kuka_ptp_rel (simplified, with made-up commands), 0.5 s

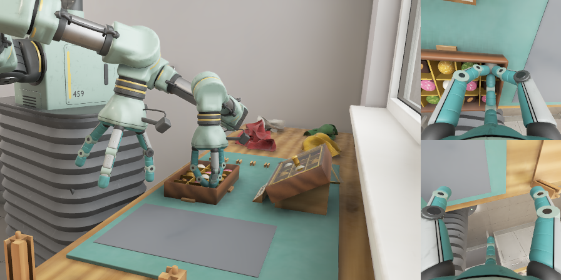R joints 112 34 -114 107 -111 107 -37, 459 -215 151, -8 -23 -97, -32 -92 24, 142, tips 0 -82 147, 71 41 147, -71 41 147. L joints 62 24 -61 110 117 -139 -89, 474 87 56, 11 -5 -99, 81 -58 12, 6, tips 0 11 146, 10 -5 146, -9 -6 146. Torso joints 320. Base. Camera 1035 -675 384, -58 78 -22, 80 60 4

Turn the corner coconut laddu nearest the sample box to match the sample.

R: PTP_REL {A1 0.08, A2 0.00, A3 0.01, A4 0.00, A5 0.04, A6 0.06, A7 -0.05}
L: PTP_REL {A1 4.08, A2 -0.14, A3 -5.97, A4 -0.13, A5 -0.50, A6 2.98, A7 22.62}
L: GRIP(6.0)
L: SET_index({index_x -1.0, index_y -0.6, index_z -0.2})
